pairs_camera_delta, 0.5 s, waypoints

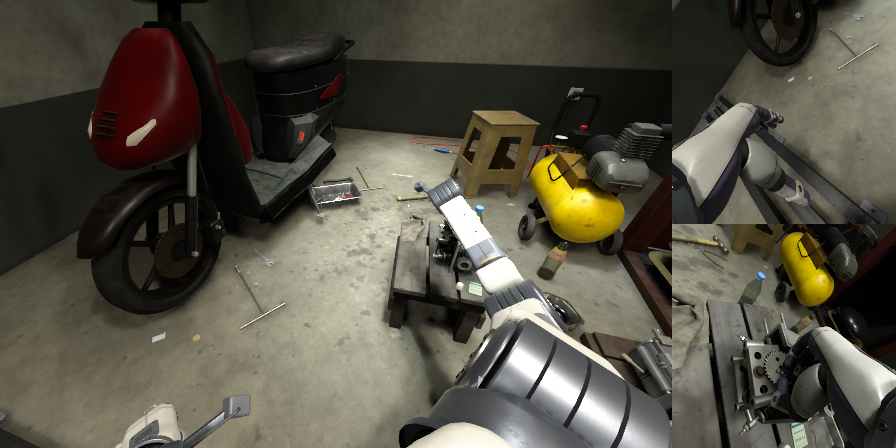R 371 32 884, 8 78 63, 83 -40 39, 6, tips 17 31 105, 18 60 106, 6 44 71, -10 40 63, -21 39 57. L -238 351 435, 0 81 59, 69 43 -58, 96, tips 15 12 123, 21 -106 124, 4 -106 125, -13 -107 122, -28 -104 102. Base. Camera 887, 0 -81 -59

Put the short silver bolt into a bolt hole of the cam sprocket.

R: position x=+2 y=+4 z=-2 rotation rx=+0.0 ry=+0.3 rz=+0.2 thumb thumb_x=+0 thumb_y=+1 thumb_z=+0 index index_x=-1 index_y=+2 index_z=+1 middle middle_x=+0 middle_y=-1 middle_z=+3 ring ring_x=+0 ring_y=+0 ring_z=+3 little little_x=+0 little_y=+0 little_z=+3 | L: position x=+0 y=+0 z=+0 | base forward=+0 left=+0 turn_left=+0.0
